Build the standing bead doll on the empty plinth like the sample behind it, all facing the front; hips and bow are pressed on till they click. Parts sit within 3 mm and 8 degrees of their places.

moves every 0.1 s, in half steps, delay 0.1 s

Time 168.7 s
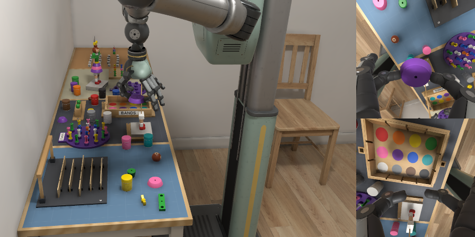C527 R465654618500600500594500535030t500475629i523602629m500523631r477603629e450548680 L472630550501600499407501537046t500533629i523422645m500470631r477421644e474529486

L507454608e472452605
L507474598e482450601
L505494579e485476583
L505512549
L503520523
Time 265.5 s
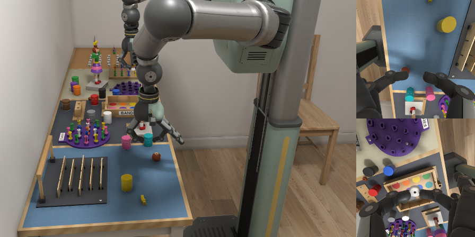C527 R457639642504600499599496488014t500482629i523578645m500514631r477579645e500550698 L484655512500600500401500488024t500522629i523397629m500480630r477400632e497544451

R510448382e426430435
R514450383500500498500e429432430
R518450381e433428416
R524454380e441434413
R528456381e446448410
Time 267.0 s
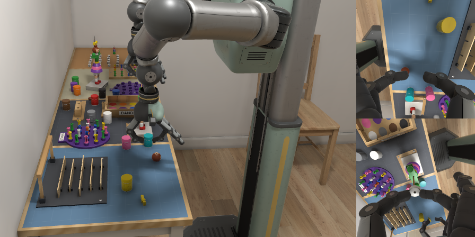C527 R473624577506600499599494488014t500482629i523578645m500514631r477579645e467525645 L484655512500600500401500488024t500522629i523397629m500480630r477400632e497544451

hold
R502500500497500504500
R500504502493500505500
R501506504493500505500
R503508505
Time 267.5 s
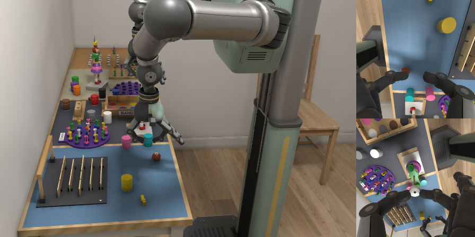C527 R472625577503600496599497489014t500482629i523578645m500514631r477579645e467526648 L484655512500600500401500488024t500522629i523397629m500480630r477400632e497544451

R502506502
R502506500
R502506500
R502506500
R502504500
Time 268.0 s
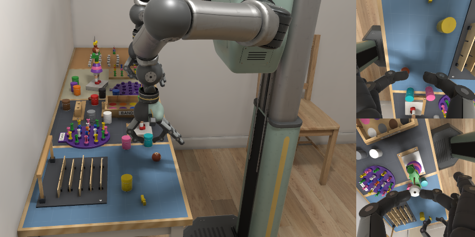C527 R472627577503600496599497489014t500482629i523578645m500514631r477579645e467527648 L484655512500600500401500488024t500522629i523397629m500480630r477400632e497544451

hold
hold
hold
R502516500498498500500
R504532501
R504542503
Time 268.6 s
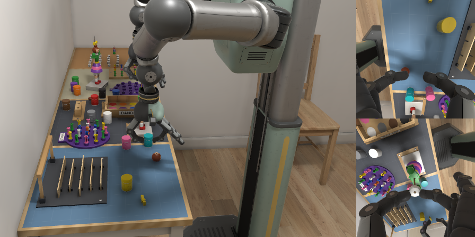C527 R473631577503600495599497489014t500482629i523578645m500514631r477579645e466530648 L484655512500600500401500488024t500522629i523397629m500480630r477400632e497544451

R502544500
R502538500e489524490
R502524500e495510493
R502512500
hold
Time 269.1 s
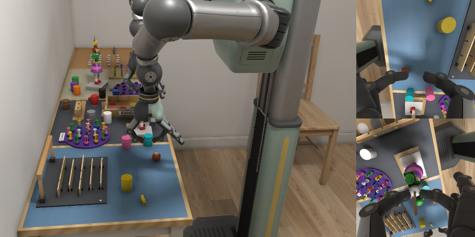C527 R472640577503600495599497489014t500482629i523578645m500514631r477579645e464535646 L484655512500600500401500488024t500522629i523397629m500480630r477400632e497544451

hold
hold
hold
hold
hold
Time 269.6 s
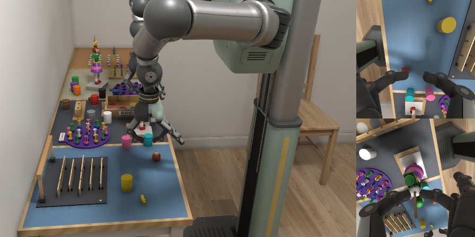C527 R472640577503600495599497489014t500482629i523578645m500514631r477579645e464535646 L484655512500600500401500488024t500522629i523397629m500480630r477400632e497544451

hold
hold
hold
hold
R504498501500502500500t500503499m500495498 L503504506500488500500t500502500m500498500
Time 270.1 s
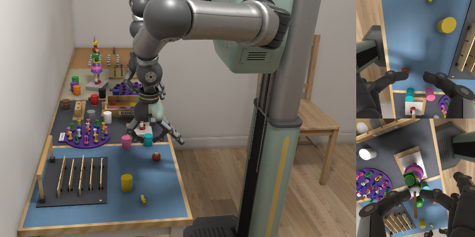C527 R472640577503600495599497489014t500482629i523578645m500514631r477579645e464535646 L484655512500600500401500488024t500522629i523397629m500480630r477400632e497544451

Rt500501499m500499499 L506510513500476500500t500505500m500494500
R502500500t500499500m500501500 L509514521500462498500t500507500m500493500
L512520528500450498500
Rt500498500m500502500 L514526534500438498500
Rm500502500 L515530538500428498500e476532525
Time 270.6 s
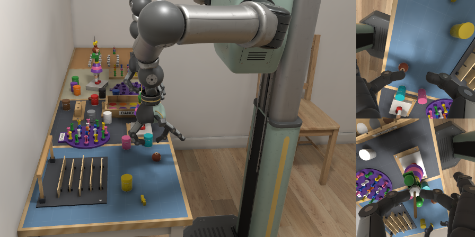C527 R473640577503600495599497489016t500481629i523578645m500515631r477579645e464535646 L486661519502600501417502444037t500528629i523397629m500473630r477400632e492550455

Rt500496500i500502499m500504500r500502499 L517530541502426498500m500499500e478536529
R502496500t500494500i500510495m500507500r500510495 L517530539502428498500e483538524
R502478500t500496500i500517491m500506500r500513492 L514526534502436498500e486536514
R502458500r500512492 L512522528502446498500e492534515
R502434500i500513491r500514490 L509514519502460500500e495522505
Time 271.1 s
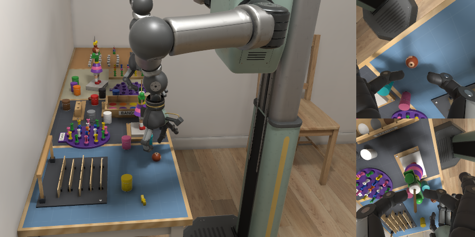C527 R472636577503600495599497488027t500477629i523592638m500522631r477589639e465532647 L489668528502600503459504409039t500529629i523397629m500473630r477400632e488560462

R502418502i500510492r500512491 L508510513502474500500e497514504
R497422510500504500500r500509493 L505504507502488500500
R487434522500512500500i500505496r500504496
R470458544502528500500i500503498r500504497
R451478566502542500500 L500498500500500500500
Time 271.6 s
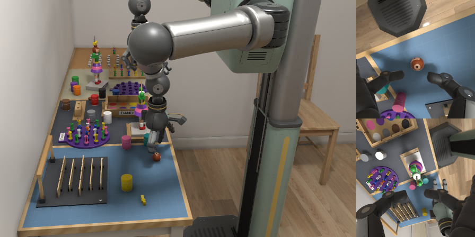C527 R467617584502600495596497474028t500476629i523603629m500522631r477600631e472523656 L490670529502600505471505404039t500529629i523397629m500473630r477400632e487562462

R436500584502552500500
R428516595504558501500r500501499e527524566 L502498502
R428530597504560501500e524528558
R428536595504560501500e520532549
R431542594504560501500
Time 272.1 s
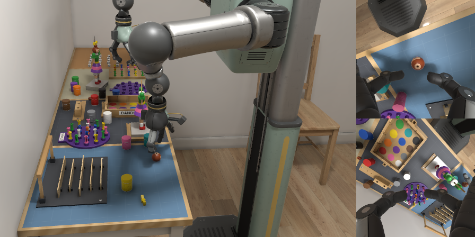C527 R449623608500600496572497431028t500476629i523602630m500522631r477602629e479530674 L490669530502600505471505404039t500529629i523397629m500473630r477400632e487562462

R433542590504558501500 L502500498
R441540581504550501500
R448536568504542501500
R463528549504532503500
R478518531502520502500
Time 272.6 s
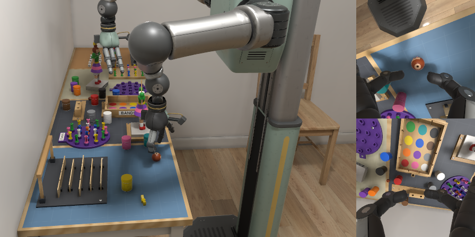C527 R434634628500600499535499406028t500476629i523602630m500522631r477602629e481538680 L490670530502600505471505404039t500529629i523397629m500473630r477400632e487562462

R490506513500510502500
hold
hold
hold
hold
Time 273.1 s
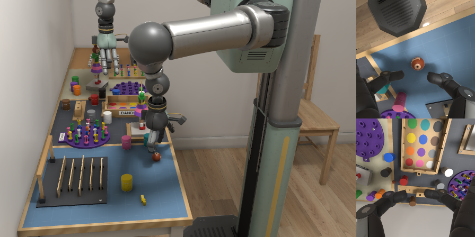C527 R432635630499600499531499405028t500476629i523602630m500522631r477602629e481539680 L490670530502600505471505404039t500529629i523397629m500473630r477400632e487562462

hold
R503498496
hold
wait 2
L502514498
L503532496
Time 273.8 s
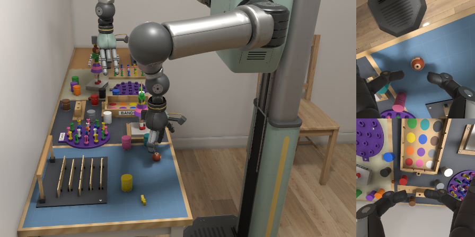C527 R432635630499600499531499405028t500476629i523602630m500522631r477602629e481539680 L490672529502600505471505404039t500529629i523397629m500473630r477400632e487563462

L503542496
L500544498
L502536498
L502526498
L502512500
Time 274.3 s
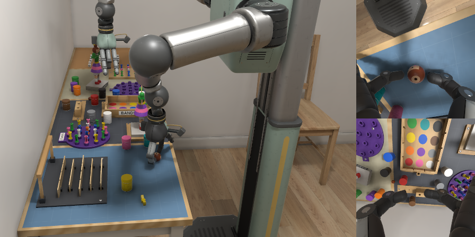C527 R432635630499600499531499405028t500476629i523602630m500522631r477602629e481539680 L490682529502600505471505404039t500529629i523397629m500473630r477400632e488570463

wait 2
Lt500497500m500502500r500497497
Lt500494500m500505500
L502498498m500508500
Lm500505500
Lm500505500
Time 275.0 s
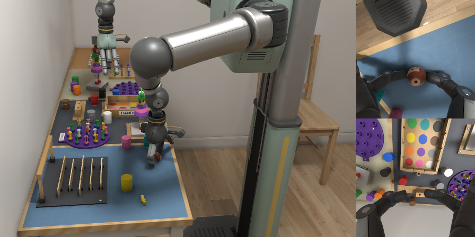C527 R432635630499600499531499405028t500476629i523602630m500522631r477602629e481539680 L490682529502600505471505404030t500525629i523397629m500477631r477401632e488570463

Lt500501499i500501501m500502499
Lt500499499i500504504m500505498r500499499
Lt500498498i500506505m500507497r500503502
Li500506505m500506497r500505504
Lt500495498i500506505m500507497r500506504
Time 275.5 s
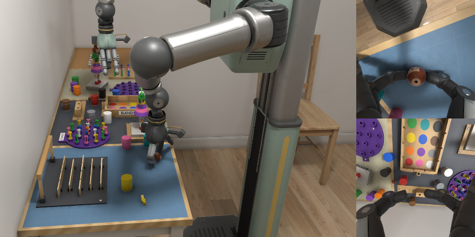C527 R432635630499600499531499405028t500476629i523602630m500522631r477602629e481539680 L490682529502600505471505404028t500525629i523402633m500480630r477406636e488570463

Li500506505m500507498r500504503
Li500506505
Li500507505
L502496498r500500499
L502482498
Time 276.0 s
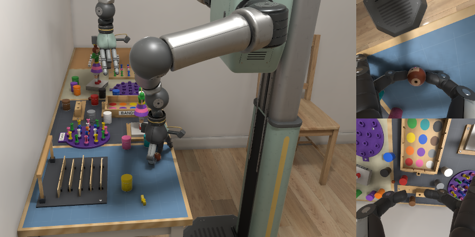C527 R432635630499600499531499405028t500476629i523602630m500522631r477602629e481539680 L490682529502600505471505404027t500525628i523409639m500480631r477411640e488570463

L502462498
L500438500i500502501m500507497r500498499e497452494
Re495492491 L499418504
L495404520500504500500
L489398535500508500500i500503502
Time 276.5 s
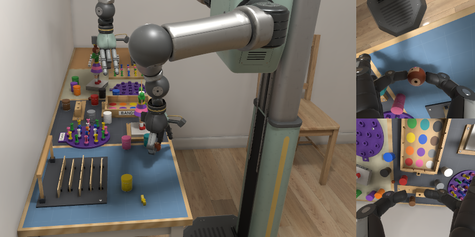C527 R432635630499600499531499405028t500476629i523602630m500522631r477602629e481538680 L489663531501600505470505405027t500525628i523413641m500480631r477412641e487557462

L483398550500512500500
L479404564498516500500
L476410571498518500500e479434568
L475414579500520500500i500499499e482438570
L475422583500520498500e489430577
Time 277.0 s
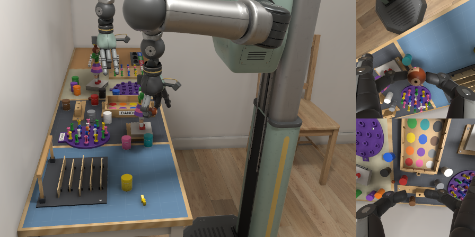C527 R432635630499600499531499405028t500476629i523602630m500522631r477602629e481538680 L483640546502600504458504409027t500525628i523416643m500480631r477412640e482539478

L472428585500520498500e497426584
L470434587500522500500i500502501e499442583
L472444585502522502500e499464581
L476464573502518500500e498482570
L480484560502514500500
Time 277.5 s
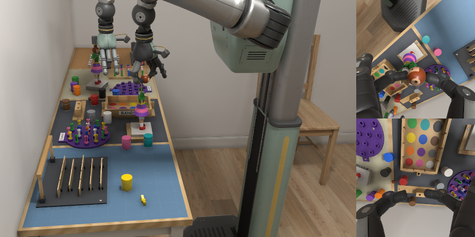C527 R432635630499600499531499405028t500476629i523602630m500522631r477602629e481538680 L475622572503600503439505421027t500524628i523416643m500480631r477412640e482525500

L487504537502508502500
R503496496 L496514518500504502500
L501512504500502500500
L502504498
hold
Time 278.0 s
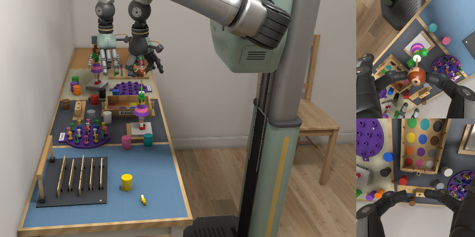C527 R432635630499600499531499405028t500476629i523602630m500522631r477602629e481538680 L472624578503600503436505423027t500524628i523417643m500480631r477412640e481527506

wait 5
R502498498
hold
hold
L502500498500502500500
L504504499503504496500
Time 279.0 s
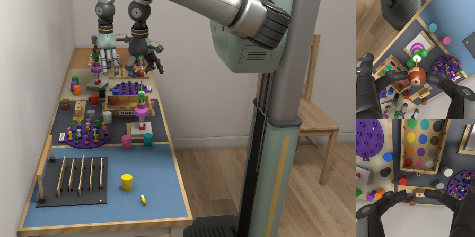C527 R432635630499600499531499405028t500476629i523602630m500522631r477602629e481538680 L472624578503600503436505424027t500524628i523417643m500480631r477412640e481527506

L504508499503504494500
L504508499501504494500
L504506501501504496500
L502506500
L502506498
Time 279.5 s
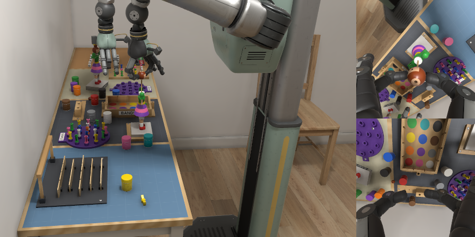C527 R432635630499600499531499405028t500476629i523602630m500522631r477602629e481538680 L473626578508600504433508426027t500524628i523417643m500480631r477412640e480529506

L504506499
L504506499
L503506496
L502504498
Lt500495499i500502501m500508496
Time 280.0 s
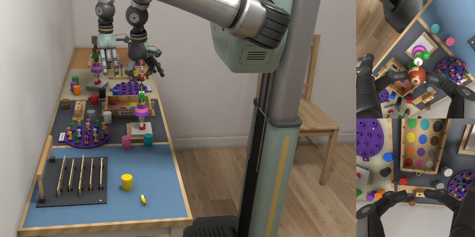C527 R432635630499600499531499405028t500476629i523602630m500522631r477602629e481538680 L473628578508600504433508426025t500524628i523417643m500481630r477412640e480530506

hold
hold
L503512496
L503528496
L502536498
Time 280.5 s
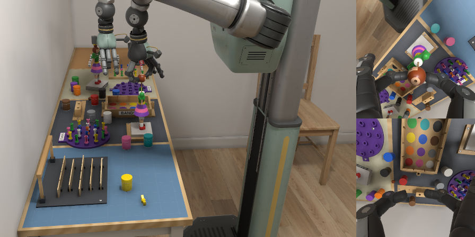C527 R432635630499600499531499405028t500476629i523602630m500522631r477602629e481538680 L473630578508600504433508426025t500523629i523418644m500481630r477412640e479532506

L502538498
L502530498
L502518498
L502508498
hold
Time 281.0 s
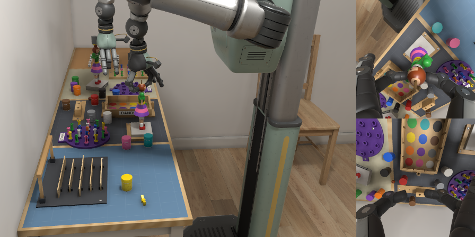C527 R432635630499600499531499405028t500476629i523602630m500522631r477602629e481538680 L473638578508600504433508426025t500524629i523418644m500481630r477412640e478537507

hold
L502500498500506500500
L502500498500512500500
L502498498500514500500
L505498497500514500500
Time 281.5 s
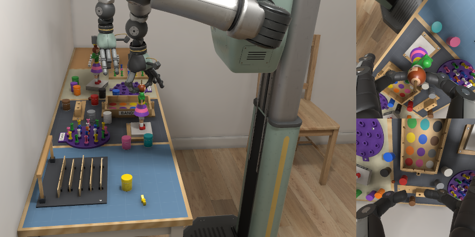C527 R432635630499600499531499405028t500476629i523602630m500522631r477602629e481538680 L473639578508600504429508430025t500524629i523418644m500481630r477412640e478536508

hold
hold
L502500498t500497499m500505498
L502500498502502500500t500499500m500502500
Lt500501500m500500501
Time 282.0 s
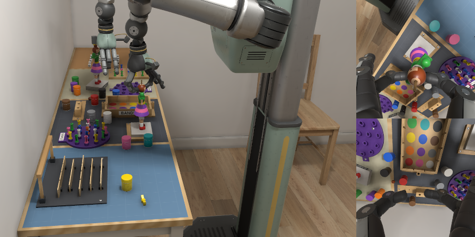C527 R432635630499600499531499405028t500476629i523602630m500522631r477602629e481538680 L473638578508600504425509434026t500524629i523418644m500480630r477412640e478536508

L502498498500500500500m500499500
Lt500501500
L502500498t500501500m500499499
Lt500504500m500497499
Lt500508501i500493496m500492500r500495497
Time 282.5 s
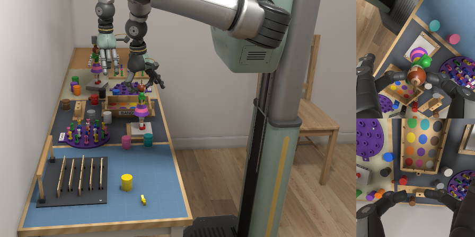C527 R432635630499600499531499405028t500476629i523602630m500522631r477602629e481538680 L473639578509600504425509434029t500526629i523418644m500479630r477412640e478536508

Lt500507500i500488492r500494496
Lt500503500i500484489r500489491
Li500486490m500498501r500491493
Li500490492r500491493
R502498500500502500500t500502500m500498500 L502494498t500498500i500494495m500501500e502492502
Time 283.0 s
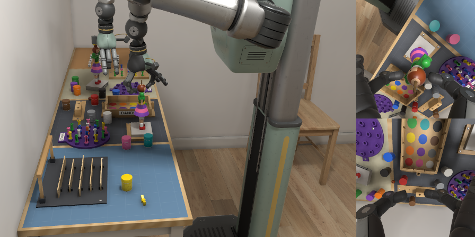C527 R432635630499600499531499405028t500476629i523602630m500522631r477602629e481538680 L473639578509600504425509434041t500531629i523401632m500472631r477399631e478536508

R497506504500512500500t500502499m500497499 L502478498i500496497m500501500r500497497
R491514509500526502500t500505498i500499501m500492497r500496503 L504460499r500498498
R484526516499542504500t500499500i500501499m500499500r500500499 L502442498
R479536521499556504500t500503499i500499500m500495498r500499501 L503432494r500496497
R472544526499570506500t500500501i500501499m500502501r500503498 L505442476500502502500
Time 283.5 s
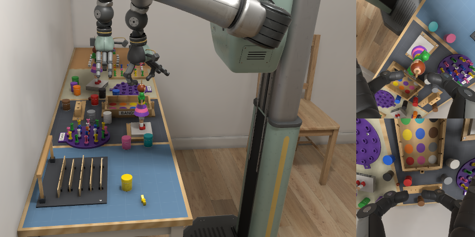C527 R427642635497600499494499400021t500479628i523600631m500517629r477601630e481542680 L473625577508600504425509434039t500529629i523397629m500472630r477399630e480528506

R468548528499576508500i500502498m500502501 L508462457500504502500r500498498
R466550530501580508500i500503498e489530494 L510482427500508500500e513480437
R468550530503582508500i500504496e485528488 L511500403500512500500e515488419
R468550528503580508500i500503498e482532483 L513516387500512502500e519500408
R466550528503580508500e479536477 L514528379500512502500e523510402
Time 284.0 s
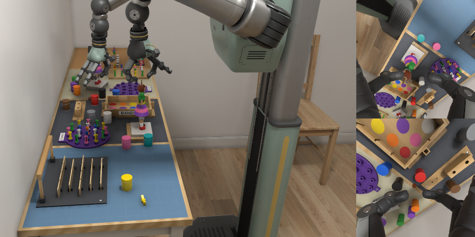C527 R417656643491600505427497432023t500479629i523603629m500519630r477603629e478551679 L476625553507600503420507441039t500529629i523397629m500472630r477398629e484524486

R466550530505580507500e474536472 L514536381498514502500
R468550530505580507500e471536464 L514540381498514502500
R470544526505570505500 L514542383500514502500
R475536521505560505500 L516544383500514502500
R484524514504544503500 L514546385500512502500
